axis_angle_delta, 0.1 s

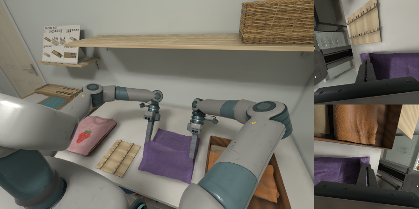R 512 -208 895, -64 1 -77, -77 0 64, 5. L 530 46 901, -64 0 -77, 77 0 -64, 3. Base. Camera 10 -264 1533, 76 34 -54, 37 -93 -7

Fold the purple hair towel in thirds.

right position: 1.5 0.1 -1.8; rotation: 0.01 1.00 0.08 6.3; gripper: 0.3
left position: 1.7 0.0 -2.2; rotation: 0.01 1.00 0.00 6.3; gripper: 0.1
base: 0.0 0.0 0.0
